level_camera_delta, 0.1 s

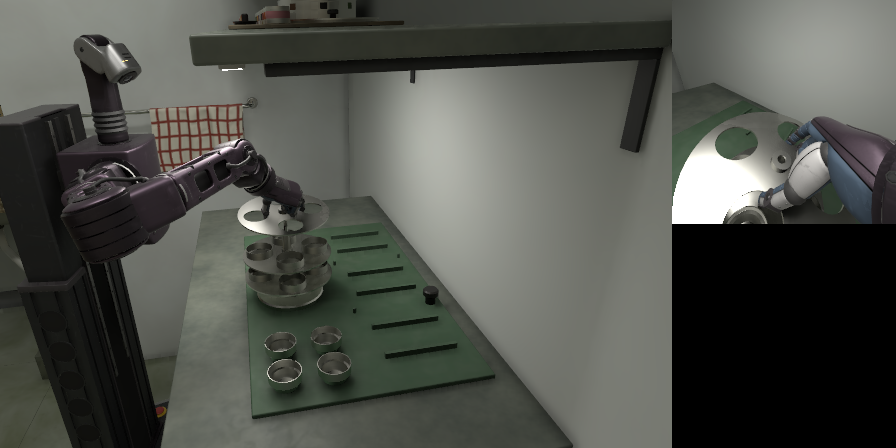R -120 364 915, -14 89 44, 95 0 31, 43, tips 12 2 105, 12 77 106, 6 38 53, -9 35 47, -18 35 43. Base. Camera 1424, -1 39 92, 100 3 0

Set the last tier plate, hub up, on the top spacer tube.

R500500500499500500485t501511500i501489501m500500500r500500500l500500500 B500500500
